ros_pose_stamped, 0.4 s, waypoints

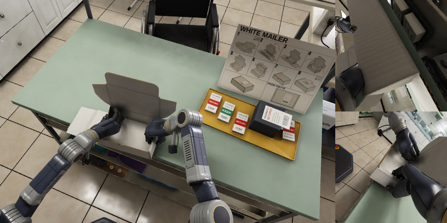R 534 -107 883, 0 0 -100, -11 99 0, 3, tips 17 40 123, 25 57 125, 3 58 124, -12 58 120, -27 57 109. L 565 104 895, 85 39 -34, -42 91 -1, 22, tips 14 -26 124, 21 -63 125, 2 -63 125, -12 -61 121, -27 -65 109. Base. Camera 159 -272 1753, 51 17 -84, 37 -93 4
right_pose: {position: {x: 0.5337, y: -0.1070, z: 0.8831}, orientation: {x: -0.054, y: 0.999, z: -0.002, w: 0.001}}
right_gripper: {position: 0.0030}
right_thumb: {thumb_x: 0.0172, thumb_y: 0.0395, thumb_z: 0.1228}
right_index: {index_x: 0.0252, index_y: 0.0573, index_z: 0.1250}
right_middle: {middle_x: 0.0034, middle_y: 0.0577, middle_z: 0.1242}
right_ring: {ring_x: -0.0125, ring_y: 0.0584, ring_z: 0.1205}
right_little: {little_x: -0.0269, little_y: 0.0572, little_z: 0.1090}
left_pose: {position: {x: 0.5645, y: 0.1043, z: 0.8953}, orientation: {x: -0.178, y: 0.799, z: 0.122, w: 0.561}}
left_gripper: {position: 0.0221}
left_thumb: {thumb_x: 0.0143, thumb_y: -0.0263, thumb_z: 0.1238}
left_index: {index_x: 0.0206, index_y: -0.0634, index_z: 0.1251}
left_middle: {middle_x: 0.0024, middle_y: -0.0634, middle_z: 0.1248}
left_ring: {ring_x: -0.0125, ring_y: -0.0609, ring_z: 0.1212}
left_little: {little_x: -0.0272, little_y: -0.0654, little_z: 0.1095}
base: {forward: 0.0000, left: 0.0000, turn_left: 0.000}

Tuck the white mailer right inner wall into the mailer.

right_pose: {position: {x: 0.5337, y: -0.1068, z: 0.8829}, orientation: {x: -0.054, y: 0.999, z: -0.002, w: 0.000}}
right_gripper: {position: 0.0000}
right_thumb: {thumb_x: 0.0198, thumb_y: 0.0738, thumb_z: 0.1035}
right_index: {index_x: 0.0202, index_y: 0.0389, index_z: 0.1162}
right_middle: {middle_x: 0.0046, middle_y: 0.0489, middle_z: 0.1200}
right_ring: {ring_x: -0.0120, ring_y: 0.0569, ring_z: 0.1198}
right_little: {little_x: -0.0272, little_y: 0.0555, little_z: 0.1086}
left_pose: {position: {x: 0.5660, y: 0.1045, z: 0.9107}, orientation: {x: -0.180, y: 0.796, z: 0.122, w: 0.565}}
left_gripper: {position: 0.0236}
left_thumb: {thumb_x: 0.0152, thumb_y: -0.0261, thumb_z: 0.1238}
left_index: {index_x: 0.0205, index_y: -0.0647, index_z: 0.1252}
left_middle: {middle_x: 0.0034, middle_y: -0.0650, middle_z: 0.1249}
left_ring: {ring_x: -0.0125, ring_y: -0.0652, ring_z: 0.1212}
left_little: {little_x: -0.0270, little_y: -0.0668, little_z: 0.1094}
base: {forward: 0.0001, left: 0.0000, turn_left: 0.000}
